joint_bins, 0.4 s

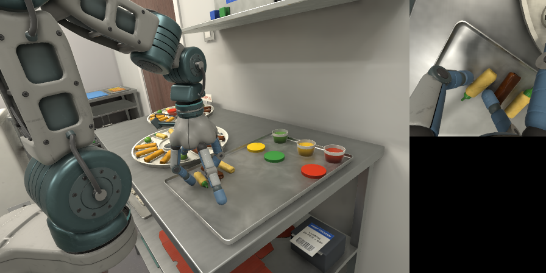R joints 44 -60 -8 134 -3 53 30, 420 -35 25, 0 3 -100, 98 -21 0, 25, tips 0 -22 158, 124 0 139, 0 22 158, -124 0 138. Torso joints 469. Base. Camera 187 -472 320, 48 80 -37, 82 -56 -14

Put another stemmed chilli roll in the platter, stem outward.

128 127 126 130 128 128 129 40 128 128 128 128 128 128 128 128 128 128 128 128 128 128 128 128
